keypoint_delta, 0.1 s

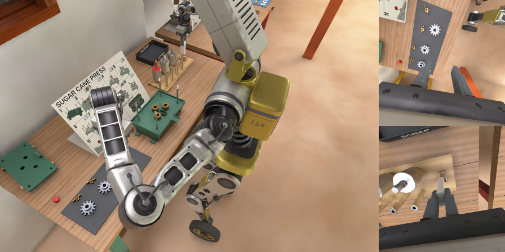R 5 838 1282, -1 100 0, 45 0 89, 13. L -198 668 437, 0 100 0, 92 0 -39, 42. Base. Camera 975, 4 79 61, 100 -5 0

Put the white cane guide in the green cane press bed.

R497454477506500512494500488 L500500500 B500500500
